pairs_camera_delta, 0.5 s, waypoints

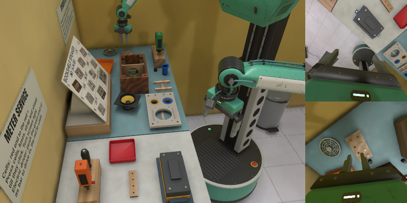R -195 -415 1787, 2 76 65, 97 14 -19, 28. L 226 73 878, 1 76 65, -60 -52 61, 110. Base. Camera 963, -1 -76 -65

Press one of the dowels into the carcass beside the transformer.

R: position x=-9 y=+22 z=+69 rotation rx=+0.6 ry=+18.6 rz=+15.7 | L: position x=+0 y=+0 z=+0 rotation rx=+0.0 ry=+0.0 rz=+0.0 | base forward=+0 left=+0 turn_left=+0.0
